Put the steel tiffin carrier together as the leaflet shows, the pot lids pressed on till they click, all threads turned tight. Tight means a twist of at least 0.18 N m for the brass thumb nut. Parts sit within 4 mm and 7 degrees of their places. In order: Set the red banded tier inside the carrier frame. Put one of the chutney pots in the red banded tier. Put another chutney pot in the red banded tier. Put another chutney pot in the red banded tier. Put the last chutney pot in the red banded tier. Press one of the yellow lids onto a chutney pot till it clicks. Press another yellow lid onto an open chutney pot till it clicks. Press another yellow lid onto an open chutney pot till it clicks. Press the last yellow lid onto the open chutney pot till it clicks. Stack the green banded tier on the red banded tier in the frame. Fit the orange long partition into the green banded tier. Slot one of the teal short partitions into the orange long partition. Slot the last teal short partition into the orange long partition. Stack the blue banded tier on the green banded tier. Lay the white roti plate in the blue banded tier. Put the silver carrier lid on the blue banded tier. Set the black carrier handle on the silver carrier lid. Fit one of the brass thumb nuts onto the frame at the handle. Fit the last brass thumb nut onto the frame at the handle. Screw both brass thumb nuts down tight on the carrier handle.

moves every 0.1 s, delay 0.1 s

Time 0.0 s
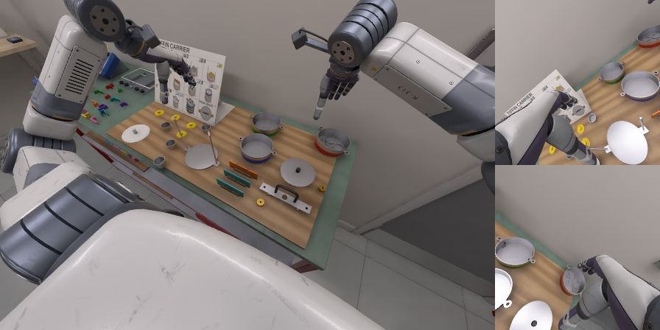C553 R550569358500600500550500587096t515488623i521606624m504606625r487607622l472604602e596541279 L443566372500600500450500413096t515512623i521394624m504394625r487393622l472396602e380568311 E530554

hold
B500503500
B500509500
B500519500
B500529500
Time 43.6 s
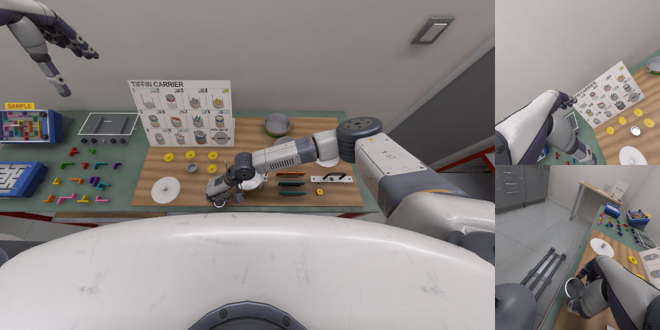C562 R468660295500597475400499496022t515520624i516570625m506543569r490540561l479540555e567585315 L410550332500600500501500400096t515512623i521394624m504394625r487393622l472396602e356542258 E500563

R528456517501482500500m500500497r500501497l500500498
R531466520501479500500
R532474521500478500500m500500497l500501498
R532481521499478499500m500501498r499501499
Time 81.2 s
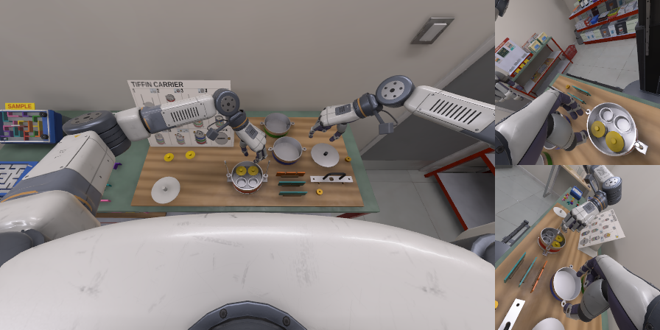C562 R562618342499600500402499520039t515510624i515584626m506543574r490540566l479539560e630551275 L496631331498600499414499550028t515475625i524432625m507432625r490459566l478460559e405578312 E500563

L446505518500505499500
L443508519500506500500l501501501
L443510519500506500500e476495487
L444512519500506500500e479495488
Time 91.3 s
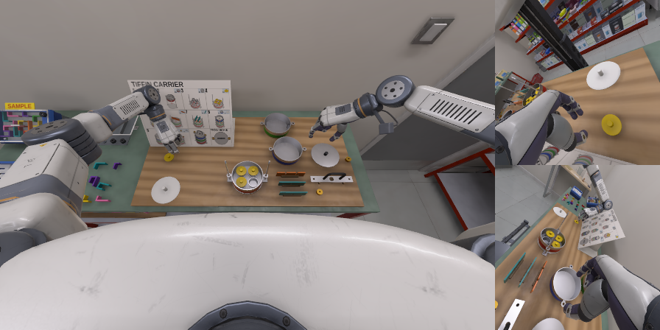C562 R562618342499600500402499520039t515510624i515584626m506543574r490540566l479539560e630551275 L407658353500600500449500586028t515475624i524432625m507431625r490460566l479461560e392578303 E500563

L480520494499500501500
L492512498
L498504500
hold
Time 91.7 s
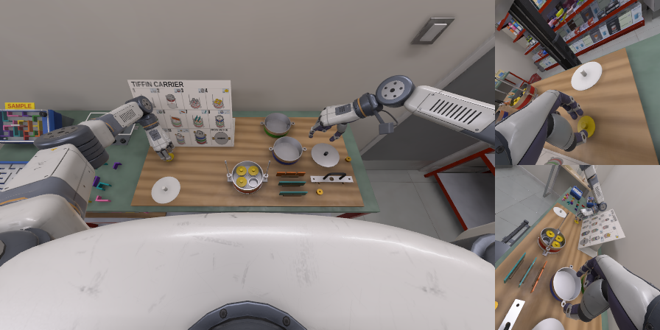C562 R562618342500600500402500520039t515510624i515584626m506543574r490540566l479539560e631551275 L399665351500600500448500586028t515475624i524432625m507431625r490460566l479461560e395581304 E500563

hold
hold
L500504500t500495500i500504500m500504500
L501507501501501499500
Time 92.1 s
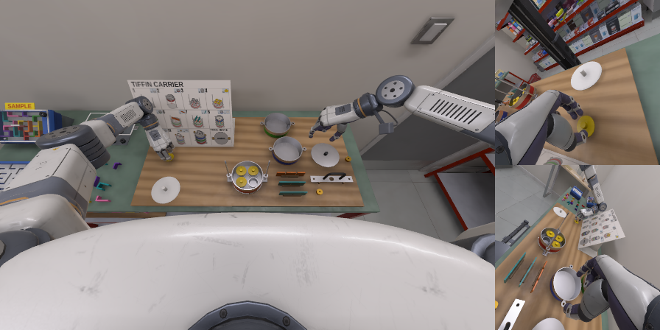C562 R562618342499600500402499520039t515510624i515584626m506543574r490540566l479539560e630551275 L399665351500600500449500586028t515475624i524432625m507431625r490460566l479461560e395581304 E500563

L501510501t500495500i500504500m500504500
L501509501t500496500i500504500m500504500
Lt500496500i500504500m500504500
Lt500496500i500504500m500505500
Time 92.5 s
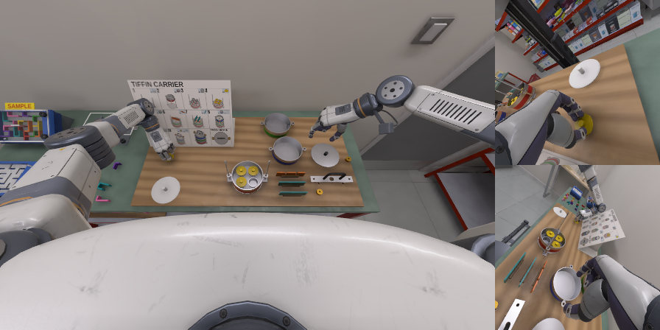C562 R562618342499600500402500520039t515510624i515584626m506543574r490540566l479539560e630551275 L399668351501600500449500586016t515468624i524437625m506437625r490460566l479461560e398583305 E500563

Lt500496500i500504500m500505500
Lt500496500i500504500m500505500
Lt500495500i500505500m500505500
Lt500501500i500503500m500499500
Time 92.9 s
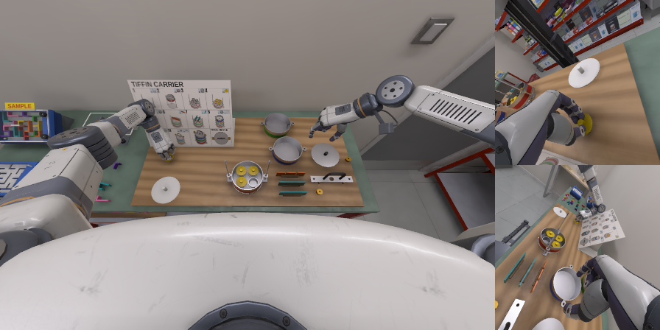C562 R562618342499600500402499520039t515510624i515584626m506543574r490540566l479539560e630551275 L400669351501600500449500586008t515465625i524441625m507442625r490460566l479461560e398583305 E500563

Lt500495498i499501499m500502498l500500499
L501497500t501491497i499502499m499504498r500500497l500500497
L503490501500499500500t501493498i499501499m500503499
L511484503500496500500t500495498r500500497l500500497
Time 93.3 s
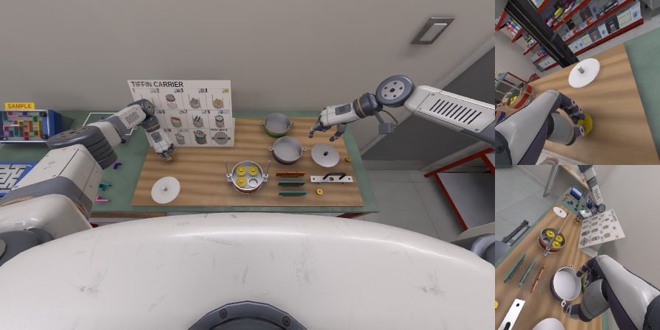C562 R562618342499600500402499520039t515510624i515584626m506543574r490540566l479539560e630551275 L400668351500600500449500586006t515464624i524442625m506443625r490460565l479461559e397582305 E500563

L523483506500493500500t500496499i499503499r500500497
L539485509499489500500l500499498
L550485511499485500500e500496502
L557486510500482500500i500502499r499499499e498497500
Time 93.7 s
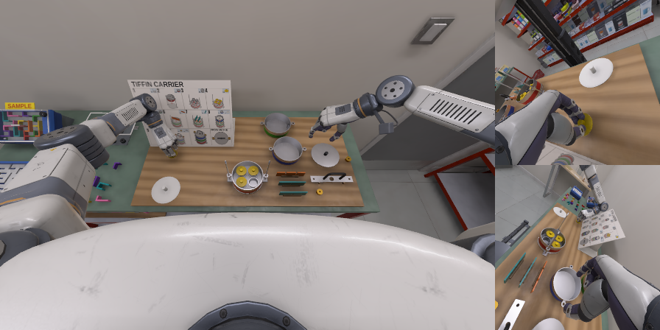C562 R562618342500600500402500520039t515510624i515584626m506543574r490540566l479539560e631552275 L410662354500600500440500580007t515464624i523442625m507443625r490460561l479460555e395580304 E500563

L559487507500481500500e497498499
L560489503500480499500t500493498r500499499l500500499e498501497
L560490499500480499500i500503499m499503499r500499498e497503496
L559490495500480499500l500500498e495503494
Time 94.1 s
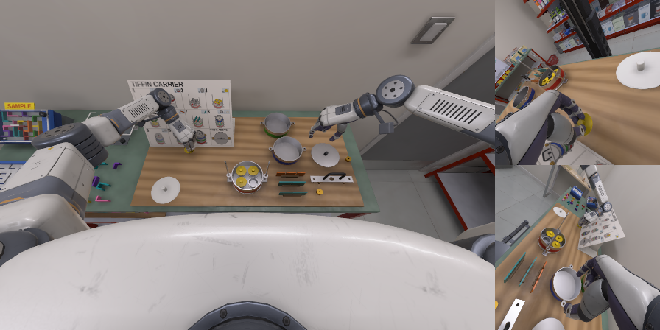C562 R562618342499600500402499520039t515510624i515584626m506543574r490540566l479539560e630551275 L433657356500600500422500563006t515464624i524442625m507443625r490459560l478459554e394580304 E500563

L559491491500479499500i499503499r500499498e494504494
L559491486500479499500t501493498
L558492481500478499500l501499499
L556492476500478500500
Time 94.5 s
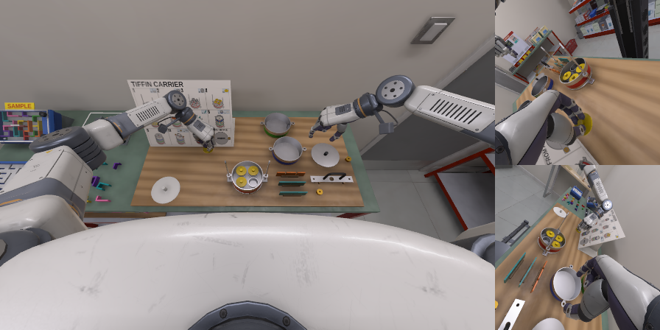C562 R562618342499600500402499520039t515510624i515584626m506543574r490540566l479539560e630551275 L456653353500600500408500539006t515463624i524442625m506443625r490458558l478459553e392581301 E500563

L552493473500479500500
L552494468500479499500e497501497
L549495466500479499500t500494498
L547496462499480499500t500493498
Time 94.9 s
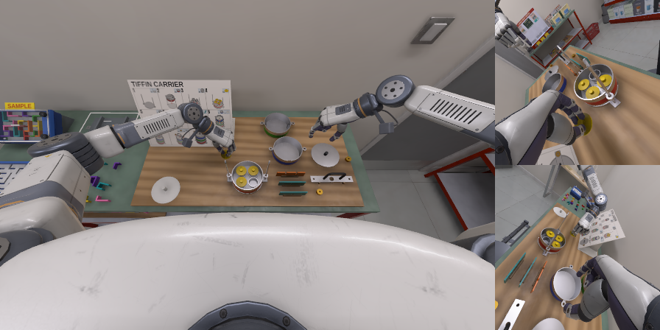C562 R562618342499600500402499520039t515510624i515584626m506543574r490540566l479539560e630551275 L474651344500600500401500515006t515463624i524442625m506443625r490458558l479458552e391582300 E500563

L544497459499481500500t500495498
L541498456499481500500t500495499l500501501
L539500454500481500500r500500501
L531503461500484499500
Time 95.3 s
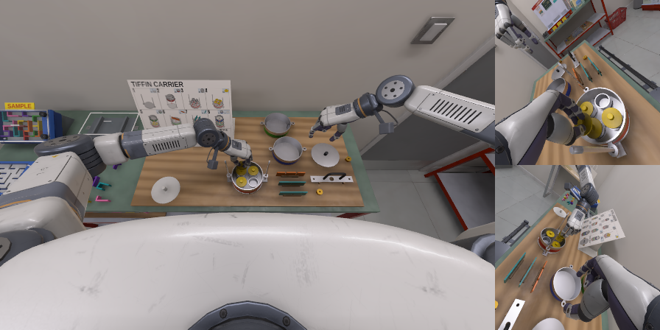C562 R562618342499600500402500520039t515510624i515584626m506543574r490540566l479539560e630551275 L493649326500600499401500487006t515464624i524442625m506443625r490458558l479459552e393587299 E500563

L522508472500489499500t500493498
L512513485500493500500r500500499
L505519493500497500500l500499499
L501518498
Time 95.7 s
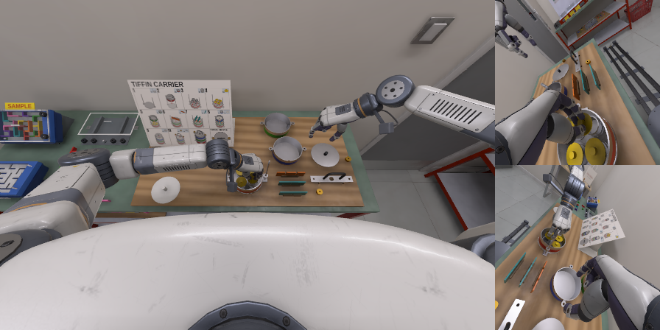C562 R562618342499600500402499520039t515510624i515584626m506543574r490540566l479539560e630551275 L501652316501600500404501474006t515463624i524442625m506443625r490458558l478459553e397594296 E500563

hold
hold
hold
L500502501500500502500
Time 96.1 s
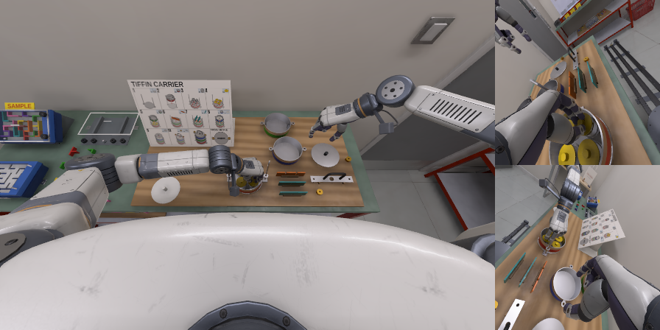C562 R562618342499600500402500520039t515510624i515584626m506543574r490540566l479539560e630551275 L501657316501600499404501473006t515463624i524442625m506443625r490458558l478459552e398596295 E500563

L501505502501500504500
L501509501
L500513500
L499515499
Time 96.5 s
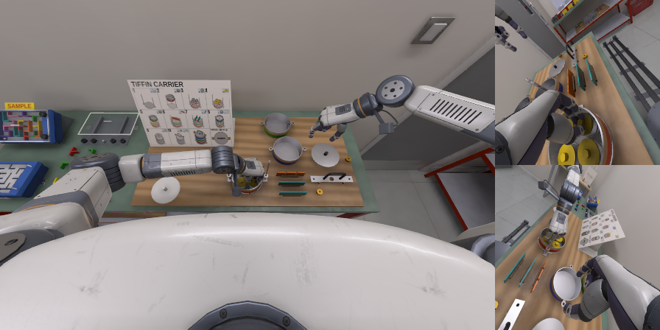C562 R562618342499600500402499520039t515510624i515584626m506543574r490540566l479539560e630551275 L501659316497600500404498473006t515464625i523442625m506443625r490458558l478459552e399597295 E500563

L499516500
L499516500
L499514500
L499508501
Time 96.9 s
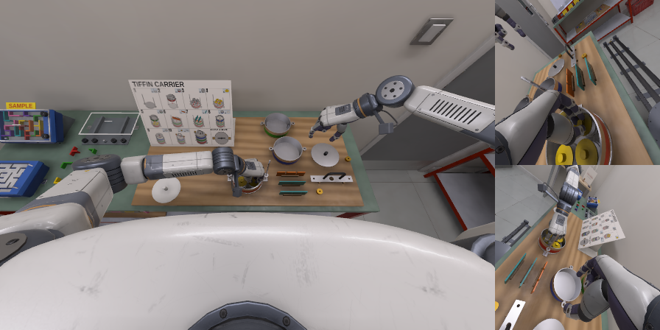C562 R563618343500600500402500520039t515510624i515584626m506543574r490540566l479539560e631552276 L502660317498600501404498473006t514464624i523443625m506444625r490458558l478459552e400598296 E500563

L498502501
L498501500
hold
hold
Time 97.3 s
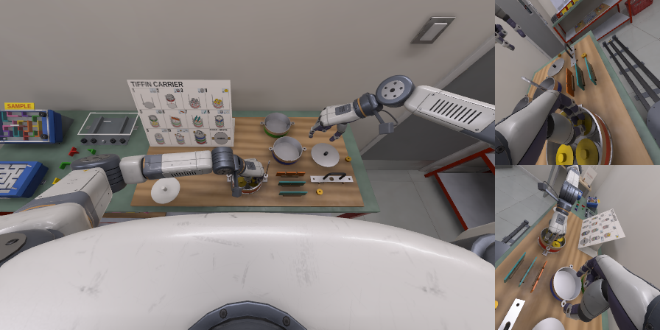C562 R562618342499600500402499520039t515510624i515584626m506543574r490540566l479539560e630551275 L501659316497600500404497473006t515464624i523442625m506443625r490458558l478459552e399597295 E500563

hold
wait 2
L500502500t500497499i500502500m500502499
L500503500t500499500i500499500m500500501
L499502500t500502500i500498500m500498500
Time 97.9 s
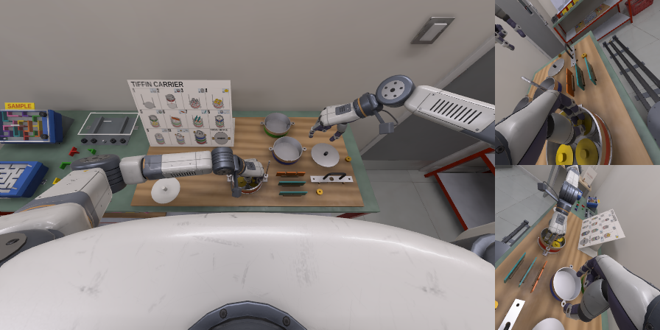C562 R562618342499600500402499520039t515510624i515584626m506543574r490540566l479539560e630551275 L502660316498600500404498473006t515464624i524442625m506443625r490458558l478459552e399597295 E500563

L499500500t500504500i500495500m500495500
L499491500t500510500i500490500m500490500r500500502l500500501
L500478501t500510500i500489500m500490500r500500503l500501504
L500460501t500506500i500496500m500495500r500501504
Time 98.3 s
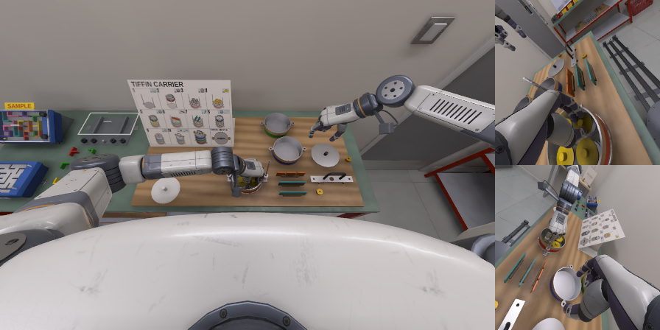C562 R562618342499600500402499520039t515510624i515584626m506543574r490540566l479539560e630551275 L501658316497600500404497473021t514471624i524434625m506436625r490458559l478459553e399597295 E500563

L500447500t500501500r500500504l501502504
L500441499r500500502e496475517
L500444500r500500502l501501503
L496456502499499500500r500500502
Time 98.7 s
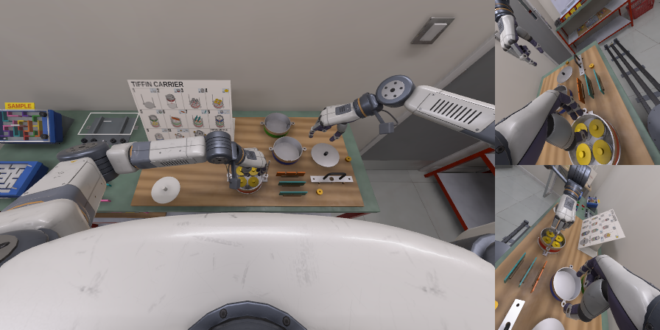C562 R562618342499600500402499520039t515510624i515584626m506543574r490540566l479539560e630551275 L501635316497600501404498473026t515474624i524433625m506433625r490458563l479461558e397588301 E500563

L489469504499497500500
L473479509499495500500r500501501
L459484513500492500500r500501501
L447488517500489499500
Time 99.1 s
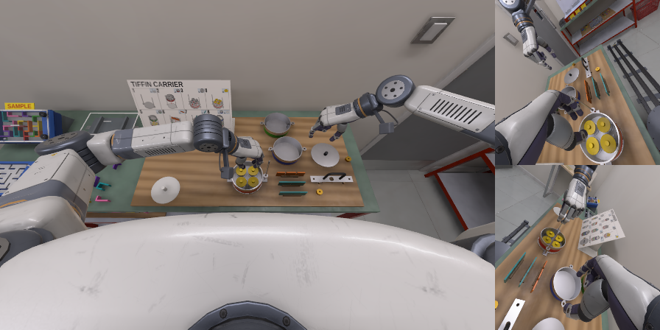C562 R562618342499600500402499520039t515510624i515584626m506543574r490540566l479539560e630551275 L492625319498600500406498467026t515473624i524433625m506433625r490459565l479461559e389581299 E500563

L443491518500488499500r500501501
L441492520500488499500
L441493520500488500500
L442494520500488500500
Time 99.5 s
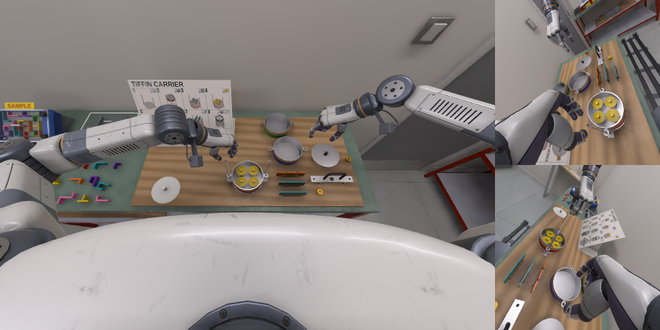C562 R562618342499600500402499520039t515510624i515584626m506543574r490540566l479539560e631551275 L470622326499600500412499452026t515473624i524433625m506433625r490460566l479461559e373573285 E500563

L441495519500488500500e470473463
L441496519500488500500
L440496520500488500500
L442496520500488499500
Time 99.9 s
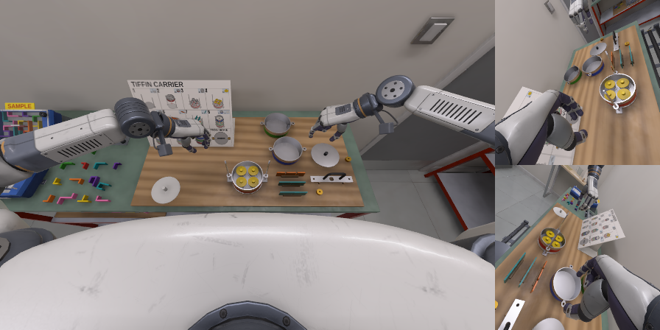C562 R562618342499600500402499520039t515510624i515584626m506543574r490540566l479539560e630551275 L450620333499600500420499440026t515473624i524433625m506433625r490460566l479461559e364565274 E500563

L444497519500489499500
L455498515500491500500
L467499511500493500500
L483499506
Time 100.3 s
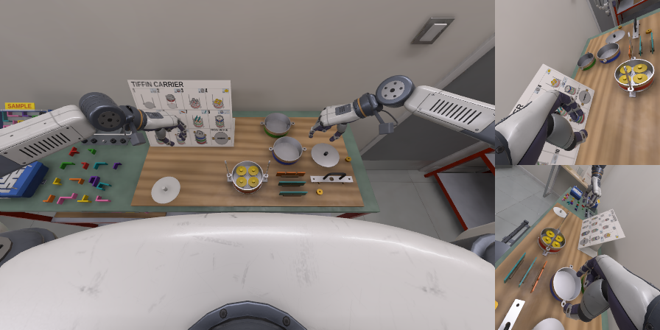C562 R562618342499600500402499520039t515510624i515584626m506543574r490540566l479539560e631551275 L429619340501600500430500429026t515473624i524433625m506433625r490460566l479461559e358558262 E500563

hold
hold
hold
R500502500 L500503500
R500508500e500508500 L500509500e500507501
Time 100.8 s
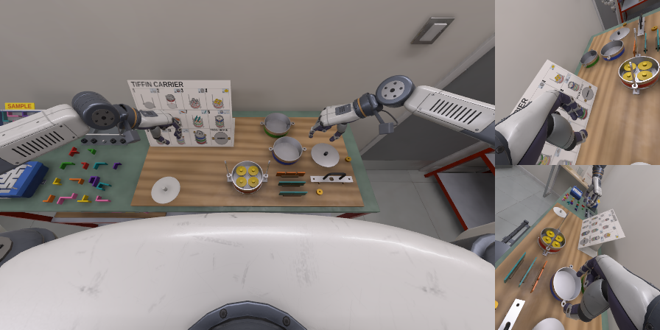C562 R562618342499600500402499520039t515510624i515584626m506543574r490540566l479539560e630551275 L428619340501600500430500428026t515473624i524433625m506433625r490460566l479461559e358557262 E500563

R500517500e500518500 L500518500e500516501
R500526500e500525500 L500525500e500524500
R500529501e500526500 L500528500e500526500
R500529500e500526500 L500529500e500526500
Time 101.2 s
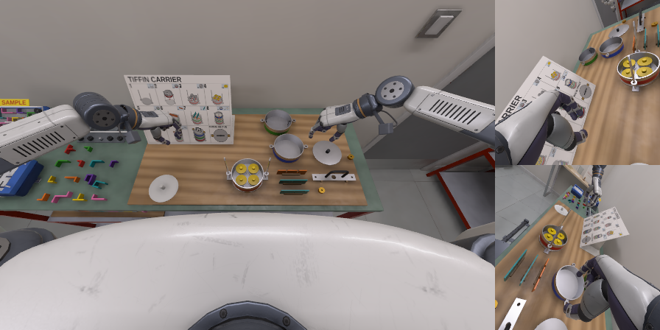C562 R562619342499600500402499520039t515510624i515584626m506543574r490540566l479539560e630550275 L428619340501600500430500428026t515473624i524433625m506433625r490460566l479461559e358556262 E500563

R500526500e500526500 L500527500e500526501
R500521499e501524499 L500521500e500524500
R500513500e501518499 L500513500e500518500
R500505500
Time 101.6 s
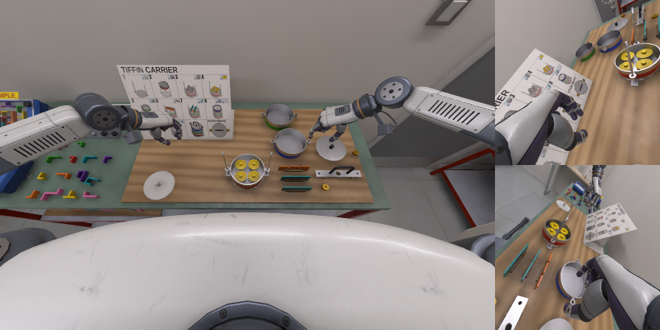C562 R562618342500600500402500520039t515510624i515584626m506543574r490540566l479539560e630551275 L428619340501600500430500428026t515473624i524433625m506433625r490460566l479461559e358557262 E500563

hold
hold
hold
hold
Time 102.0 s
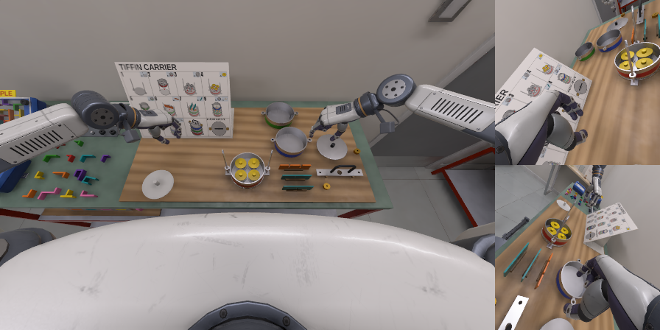C562 R562618342499600500402499520039t515510624i515584626m506543574r490540566l479539560e630551275 L428618340501600500430500428026t515473624i524433625m506433625r490460566l479461559e358557262 E500563

hold
Rt500498500i501503500m500500504
Rt500491501i503511501m499505522
Rt500483500i506514500m498527543
Rt500482498i506517498m500552543
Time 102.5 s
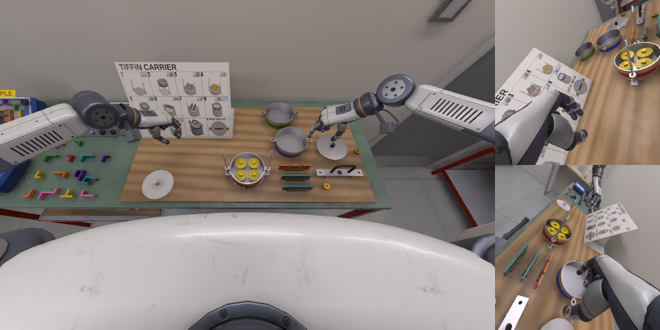C562 R562618342499600500402499520050t515504625i517592626m506545591r490540566l479539560e630551275 L428618340501600500430500428026t515473624i524433625m506433625r490460566l479461559e358557262 E500563

Rt500487498i505512498m501554525
Rm502533506
Rm501515500
hold
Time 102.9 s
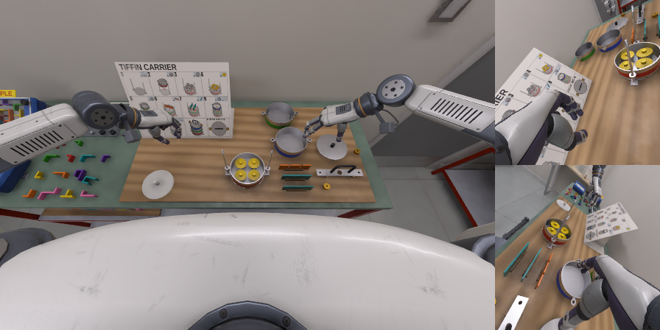C562 R562618342499600500402499520096t515488623i523606624m506602626r490540566l479539560e630551275 L428618340501600500430500428026t515473624i524433625m506433625r490460566l479461559e358557262 E500563

R500500500500501500500t500505501i500494501m500494499
R498501502501504499500t500512501i500488501m500489499
R495502505501508499500t500515501i500489500m500489500
R491503509502514499500t500513500i500493498m500488500
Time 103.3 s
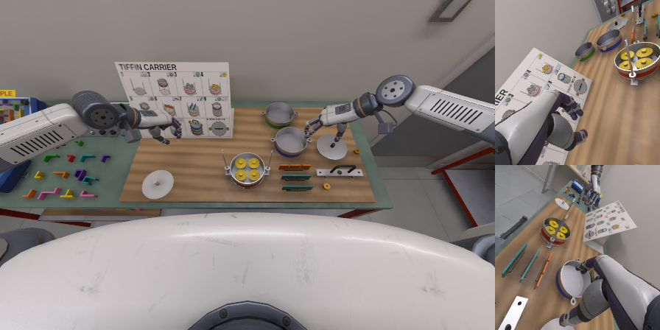C562 R562618343500600501403500525080t515499624i523593626m506595625r490540566l479539560e630551275 L428618340501600500430500428026t515473624i524433625m506433625r490460566l479461559e358557262 E500563

R488504512503518499500t500513500i500492499m500488500
R486505513503521499500t500513500i500488500m500488500
R486505514504521499500t500513500i500487500m500488500
R487505513504521499500t500510500i500488500m500488500
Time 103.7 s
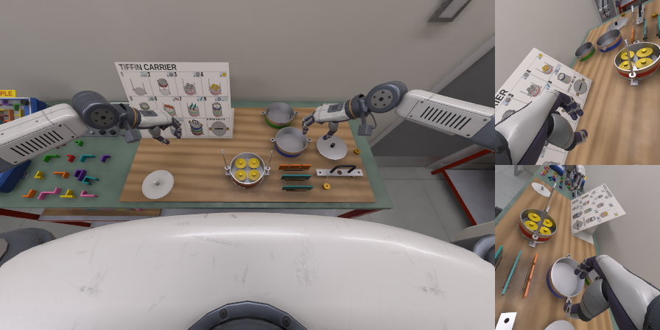C562 R557620348502600504411500546054t515513624i523582625m506581625r490540566l479539560e630551276 L428618340500600500430500428026t515473624i524433625m506433625r490460566l479461559e358557262 E500563

R487505513504521499500t500509500i500488500m500489500
R486505513504522499500t500501500i500499500m500499500
R486506514504522499500t500508499i500496500m500496499r500500498l500500498
R486506514504522500500t500503500m500498500r499500500l501500500
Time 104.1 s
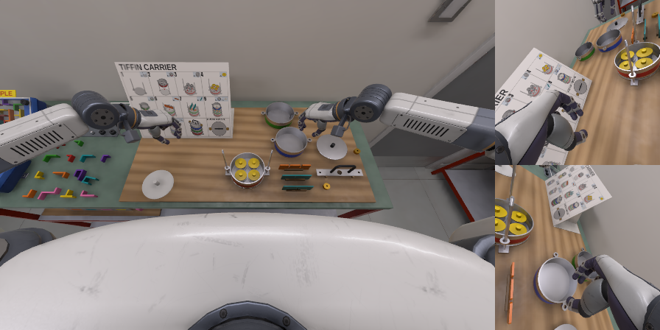C562 R552622353505600508427499569036t515522624i523572625m506572625r490540566l479539560e628552280 L428618340500600500430500428026t515473624i524433625m506433625r490460566l479461559e358557262 E500563

R487506515505522500500t500504499m500496499
R486505514505522500500t500498500i501500500m500501500r500500501l500500501
R486505514505521500500t500506499i500497499m500497499r500500499l500500499
R486505514506521501500t500498501i501500500m500501501r500500501l500501500e483515520
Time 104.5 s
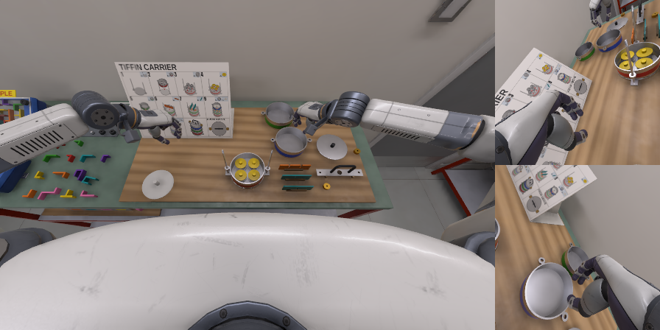C562 R547624358508599511450494586029t515525624i524569625m506569625r490540566l479539560e624557286 L428618340500600500430500428026t515473624i524433625m506433625r490460566l479461559e358557262 E500563

R487506514506521501500t500505499i499497499m500498499r500500499l500500499
R486506514506522501500t500498501i500501501m500501501r500500501l500500501
R486507514505522501500
R486506514506521501500
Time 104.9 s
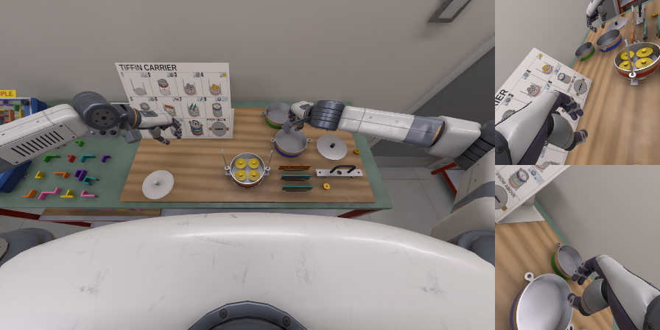C562 R541627365511598516480486597027t515527624i524568626m506568625r490540566l478539560e614566296 L428619340500600500430500428026t515473624i524433625m506433625r490460566l479461559e358557262 E500563

R487507514506521501500t500499500
R486507513506521502500
R486507514506521502500e470516520
R486507514506521502500
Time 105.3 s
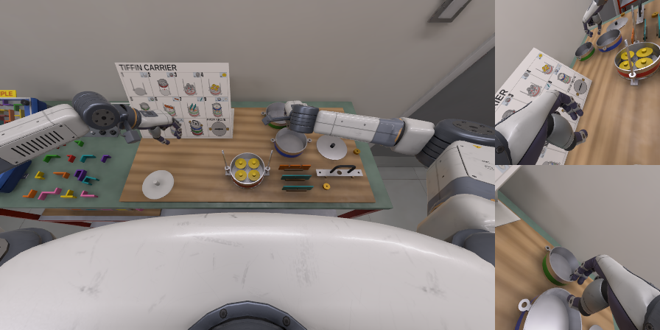C562 R537629369513597520504479598028t515526624i524569626m506569626r490540566l478539560e607572301 L428619340500600500430500428026t515473624i524433625m506433625r490460566l479461559e358557262 E500563

R486507514506520502500
R486508513506520502500
R487508514507520503500
R486509513507521503500
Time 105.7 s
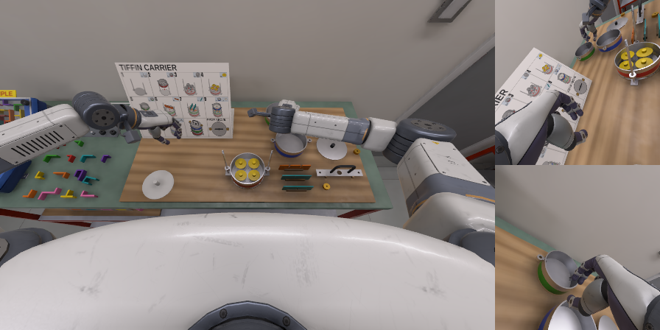C562 R532632375516596524531472591028t515526624i524569626m506569626r490540566l478539560e594578308 L428619340500600500430500428026t515473624i524433625m506433625r490460566l479461559e358557262 E500563

R486510513507520503500e462514511
R486511514507520503500
R487512514507519503500
R489512511505516503500
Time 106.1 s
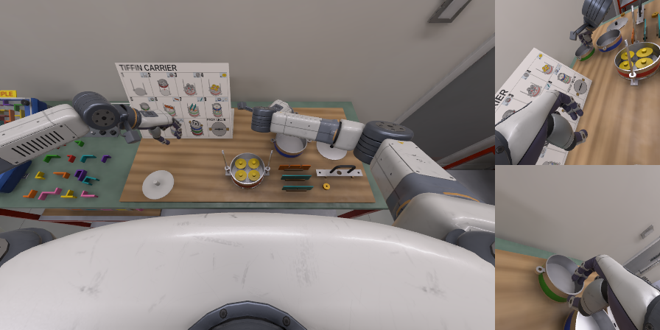C562 R526636381519594528558466574028t515526624i524569626m506569626r490540566l478539560e576586312 L428619340500600500430500428026t515473624i524433625m506433625r490460566l479461559e358557262 E500563

R492511507504511502500
R497508504502506501500
hold
hold
